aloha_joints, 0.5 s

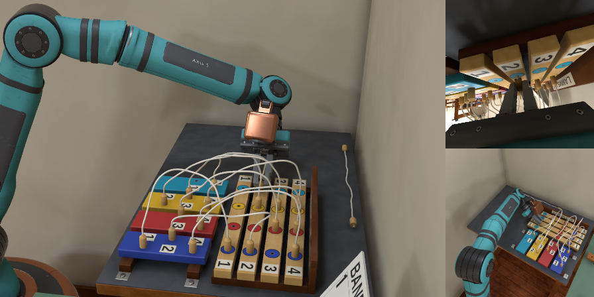R joints 22 19 94 -49 89 119, 650 -422 61, -51 -61 -61, 77 -64 0, 13. Base. Camera 46 -1277 642, 46 78 -43, 86 -51 0
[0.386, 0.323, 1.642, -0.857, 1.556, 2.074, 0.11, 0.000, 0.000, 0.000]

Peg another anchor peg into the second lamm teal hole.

[0.375, 0.328, 1.634, -0.841, 1.560, 2.075, 0.00, 0.000, 0.000, 0.001]
